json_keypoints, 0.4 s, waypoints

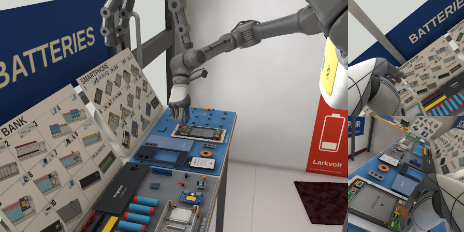R 569 -69 897, -17 4 -98, 8 100 3, 8, tips 17 33 122, 18 68 123, 7 47 80, -11 44 71. L 483 506 1346, 0 0 -100, -100 0 0, 104, tips 9 10 133, 25 -112 135, 6 -113 135, -11 -113 131. Base. Camera 299 1016 1464, 25 -87 -43, -96 -27 -1
{"right": {"points": [589.7, -74.5, 1015.3, 567.7, -83.5, 896.9, 570.0, -55.5, 897.7], "thumb": [16.9, 33.2, 121.8], "index": [18.1, 68.1, 123.2], "middle": [7.1, 47.1, 79.9], "ring": [-11.0, 43.6, 70.9]}, "left": {"points": [483.6, 505.9, 1465.7, 421.5, 505.7, 1345.8, 545.2, 505.8, 1345.6], "thumb": [8.8, 9.9, 133.1], "index": [24.9, -112.5, 134.8], "middle": [6.5, -112.6, 135.3], "ring": [-11.4, -113.3, 131.3]}, "base": [0.0, 0.0, 0.000]}

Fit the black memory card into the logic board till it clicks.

{"right": {"points": [593.2, -74.5, 1016.9, 571.4, -83.7, 898.4, 573.6, -55.9, 899.1], "thumb": [16.6, 33.6, 121.8], "index": [17.9, 67.3, 122.9], "middle": [7.1, 46.8, 79.7], "ring": [-10.9, 43.3, 70.8]}, "left": {"points": [483.5, 506.1, 1465.5, 421.6, 506.0, 1345.6, 545.3, 506.0, 1345.5]}, "base": [0.0, 0.1, 0.000]}
